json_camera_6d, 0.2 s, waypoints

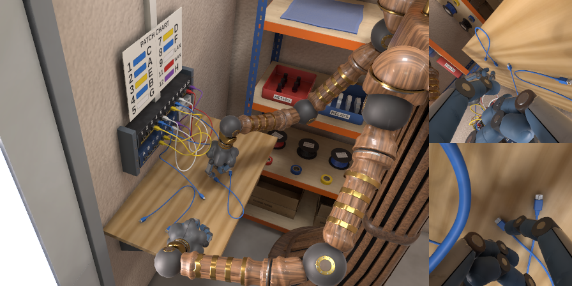R 12 120 1670, -17 64 75, 66 64 -40, 0, tips 0 21 150, 22 0 179, 0 -25 104, -22 0 179. L -58 289 1359, 24 -14 96, -21 96 19, 0, tips 0 -21 148, 15 0 179, 0 24 105, -14 0 179. Base. Camera 1254, 5 -75 -66
{"right": {"position": [0.012, 0.120, 1.670], "rotation": [0.733, -0.426, 0.530, 0.659, 0.636, -0.401], "gripper": 0.000, "thumb": [0.000, 0.021, 0.150], "index": [0.022, 0.000, 0.179], "middle": [0.000, -0.025, 0.104], "ring": [-0.022, 0.000, 0.179]}, "left": {"position": [-0.058, 0.289, 1.359], "rotation": [0.948, 0.246, -0.201, -0.208, 0.959, 0.194], "gripper": 0.000, "thumb": [0.000, -0.021, 0.148], "index": [0.015, 0.000, 0.179], "middle": [0.000, 0.024, 0.105], "ring": [-0.014, 0.000, 0.179]}, "base": [0.000, 0.000, 0.000]}

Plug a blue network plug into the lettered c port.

{"right": {"position": [0.012, 0.120, 1.670], "rotation": [0.734, -0.426, 0.529, 0.659, 0.635, -0.402], "gripper": 0.000, "thumb": [0.000, 0.026, 0.141], "index": [0.022, 0.000, 0.179], "middle": [0.000, -0.026, 0.111], "ring": [-0.023, 0.000, 0.179]}, "left": {"position": [-0.058, 0.289, 1.359], "rotation": [0.948, 0.246, -0.201, -0.208, 0.959, 0.194], "gripper": 0.000, "thumb": [0.000, -0.026, 0.140], "index": [0.014, 0.001, 0.180], "middle": [0.000, 0.025, 0.111], "ring": [-0.014, 0.000, 0.179]}, "base": [0.000, 0.000, 0.000]}
